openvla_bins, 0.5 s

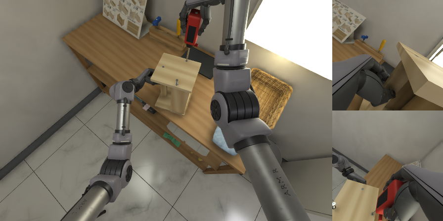R 87 -272 493, -7 48 87, -80 -55 24, 34, tips 2 22 122, 22 68 125, 5 74 126, -13 77 122, -35 82 110. L -17 -156 725, 91 14 38, 3 92 -40, 10, tips 16 -32 125, 21 -56 124, 5 -58 124, -12 -61 122, -30 -55 110. Base. Head 0 66. Camera 1552, 0 -41 -91

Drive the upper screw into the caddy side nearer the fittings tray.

128 118 107 128 127 128 39 126 127 129 128 129 128 128 128 128 128 128 128 128 128 128 128 128 128 128 128 128 0 128 128 128 128 128 128 128 128 128 128 128 128 128 128 128 128 128 128 128 128
